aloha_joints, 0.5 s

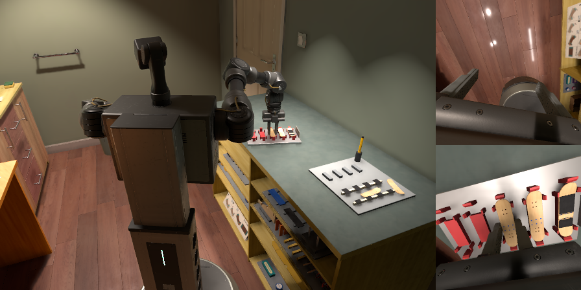R joints 103 -9 118 84 66 16 8, 571 -414 888, 0 0 -100, 13 -99 0, 25. L joints 74 36 -94 79 -74 -10 132, 550 313 734, 0 0 -100, 0 -100 0, 110. Torso joints 696. Camera -863 -307 1650, 85 11 -51, 11 -99 -4
[1.289, 0.629, -1.649, 1.376, -1.286, -0.175, 2.302, 1.00, 1.805, -0.154, 2.060, 1.463, 1.143, 0.275, 0.131, 0.23, 0.696]

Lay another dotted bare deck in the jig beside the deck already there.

[1.289, 0.629, -1.649, 1.376, -1.286, -0.175, 2.302, 1.00, 1.800, -0.154, 2.061, 1.461, 1.140, 0.271, 0.132, 0.34, 0.696]
